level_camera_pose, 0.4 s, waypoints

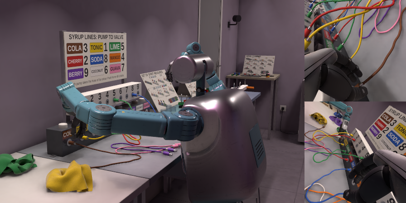R 122 233 1949, -15 98 -12, -88 -19 -44, 24, tips 15 27 124, 24 67 125, 7 66 125. L -331 424 1486, -19 98 -6, -37 -13 -92, 22, tips 18 -29 124, 25 -66 126, 6 -66 125. Base. Camera 520, 0 18 98, 100 0 0
R531558737485598488412481456024t500500500i500500500m500500500 L417606622481598494463487408022t500500500i500500500m500500500 B500500500

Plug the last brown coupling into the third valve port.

R530558737485598488413482455025t500499500 L422608602493599493506493400025t498502500i499500500m500499500 B499500500
